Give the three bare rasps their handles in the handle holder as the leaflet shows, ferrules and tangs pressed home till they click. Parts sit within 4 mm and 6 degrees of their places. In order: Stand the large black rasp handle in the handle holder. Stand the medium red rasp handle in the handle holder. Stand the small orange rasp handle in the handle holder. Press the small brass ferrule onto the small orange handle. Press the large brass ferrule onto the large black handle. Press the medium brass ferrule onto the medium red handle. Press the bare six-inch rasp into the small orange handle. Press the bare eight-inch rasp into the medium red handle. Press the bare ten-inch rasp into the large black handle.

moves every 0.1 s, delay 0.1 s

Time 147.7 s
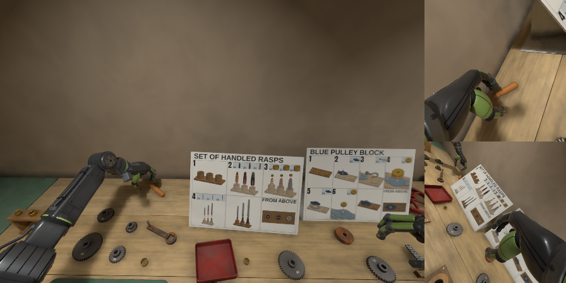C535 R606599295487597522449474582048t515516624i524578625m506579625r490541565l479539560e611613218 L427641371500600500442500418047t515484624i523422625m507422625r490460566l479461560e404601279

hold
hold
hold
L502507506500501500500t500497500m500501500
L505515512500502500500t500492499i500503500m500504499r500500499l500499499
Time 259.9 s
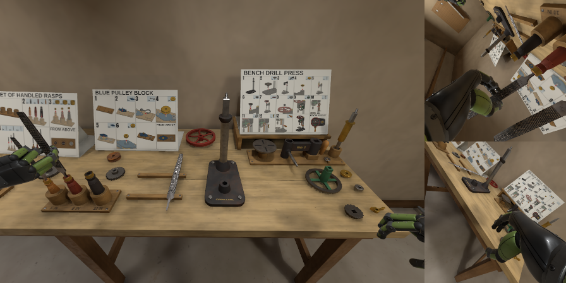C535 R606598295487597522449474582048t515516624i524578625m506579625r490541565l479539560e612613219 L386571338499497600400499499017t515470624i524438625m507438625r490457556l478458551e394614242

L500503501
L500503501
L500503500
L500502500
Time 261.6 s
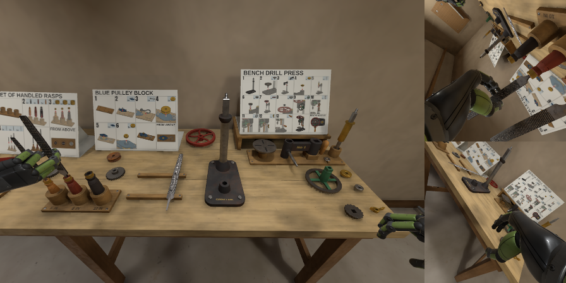C535 R606598295487597522449474582048t515516624i524578625m506579625r490541565l479539560e611613219 L386573338499497600400499499019t515471624i524437625m507438625r490457556l478458551e395615242

Lt500504500i500496500m500495500
Lt500506500i500493500m500493500r500501502l500501502
Lt500503500i500495500r500502506l500501503
Lr500501504
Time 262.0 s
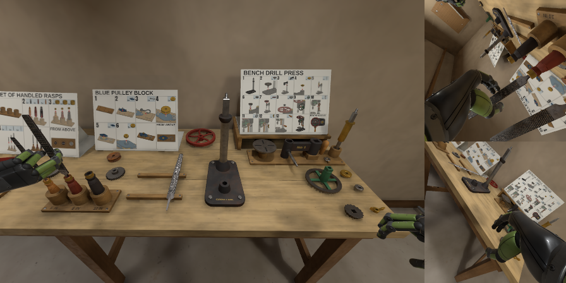C535 R606598295487597522449474582048t515516624i524578625m506579625r490541565l479539560e612613219 L386573338499497600400498499031t515477624i524431625m507430625r490458558l478459553e395615242

Lr500503504l501503504
Lr500502504l501502503
Ll501501503
Lr500500502
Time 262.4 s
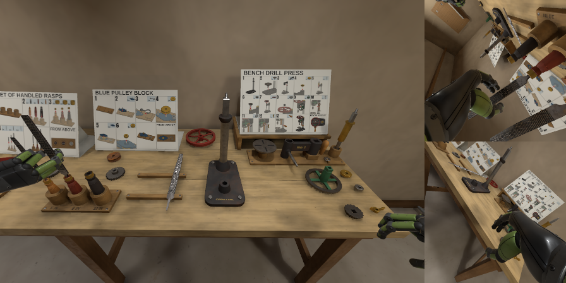C535 R606598295487597522449474582048t515516624i524578625m506579625r490541565l479539560e612613219 L386573338499497600400498499031t515477624i524430625m507430625r490460564l479462558e395615242

Lr500500502l500500502
hold
Lr500499501
Ll500499501
L500499492
L500499481t500503500i500497500m499498500
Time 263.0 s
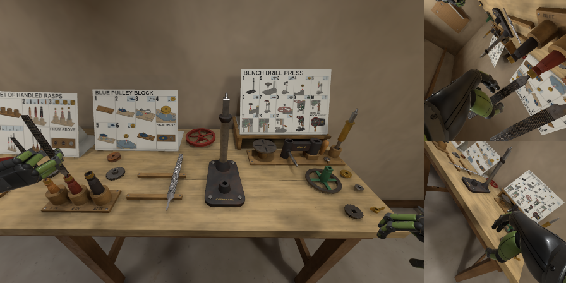C535 R606598295487597522449474582048t515516624i524578625m506579625r490541565l479539560e612613219 L386573338499497600400498499031t515477624i524430625m507430625r490460566l478461559e395615241

L505501473497500500500t500508500i500492500m499492500
L511503471493500500500
L519505476489500500500m500495500
L526506484485500499500
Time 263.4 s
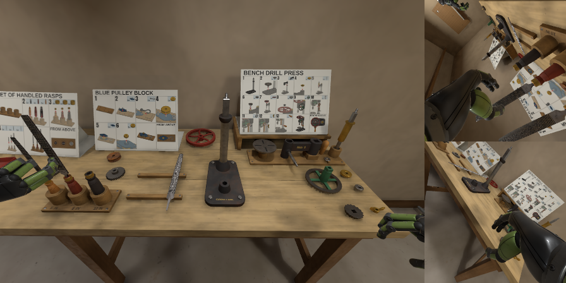C535 R606598295487597522449474582048t515516624i524578625m506579625r490541565l479539560e612613220 L391575325498507600400498498046t515484624i524422625m506422626r490460566l478461560e396617232

L531508492482500499500
L534510498482500500500
L535510503482500500500
L535510507482500500500
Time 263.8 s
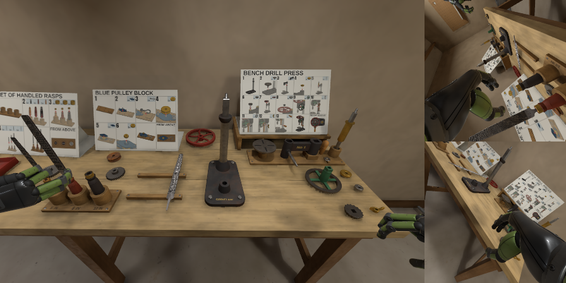C535 R606598295487597522449474582048t515516624i524578625m506579625r490541565l479539560e611613220 L404579323498530595400499498047t515484624i524422625m506422626r490460566l478461560e392612228

L534509510483500499500
L533509513483500499500
L533510516483500499500
L533510517482500500500
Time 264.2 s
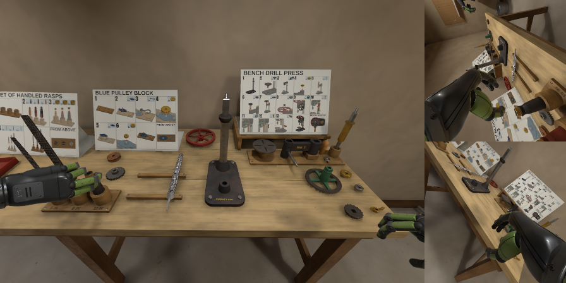C535 R606598295487597522449474582048t515516624i524578625m506579625r490541565l479539560e611613219 L420585328498557582400500498047t515484624i524422625m506422626r490460566l478461560e383601235

L532510519482500499500
L530510521483500499500
L528510523483500499500
L528509524483499499500
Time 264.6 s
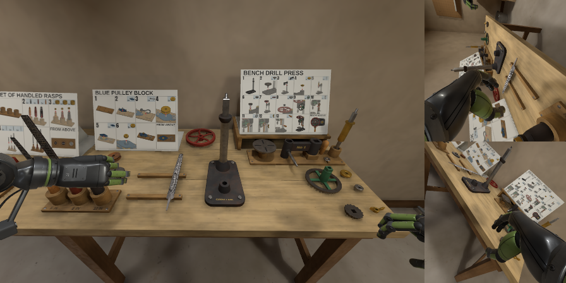C535 R606598295487597522449474582048t515516624i524578625m506579625r490541565l479539560e611613219 L433591336498577564400500497047t515484624i524422625m506422626r490460566l478461560e379590252

L528510526483500499500
L528510526483500499500
L527511526482500499500
L526511527483500500500
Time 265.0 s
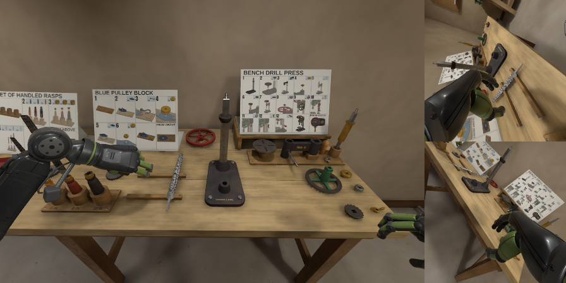C535 R606598295487597522449474582048t515516624i524578625m506579625r490541565l479539560e611613219 L444596345499590544400501496047t515484624i524422625m506422626r490460566l478461560e391590274

L525512528483500500500
L523513528483499500500
L520515526484499500500
L517516523485500499500
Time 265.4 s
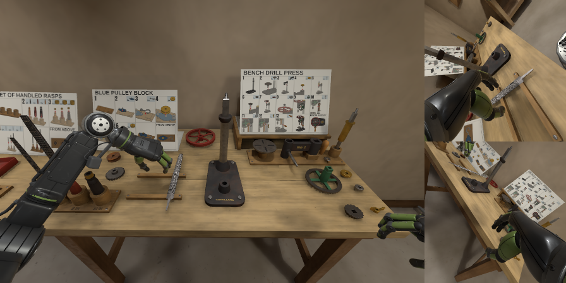C535 R605598295487597522449474582048t515516624i524578625m506579625r490541565l479539560e611613219 L454602357499598519400500496047t515484624i524422625m506422626r490460566l478461560e406587291

L514515519487500499500
L510513514490499500500
L505508507494500500500
L501502502498500500500
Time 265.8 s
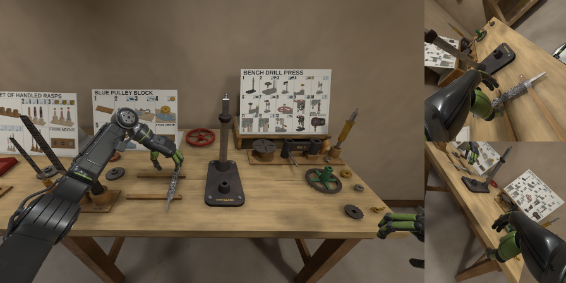C535 R605599295487597522449474582048t515516624i524578625m506579625r490541565l479539560e611613219 L460609364500600499400500496047t515484624i524422625m506422626r490460566l478461560e416583299

hold
L498499499
hold
hold
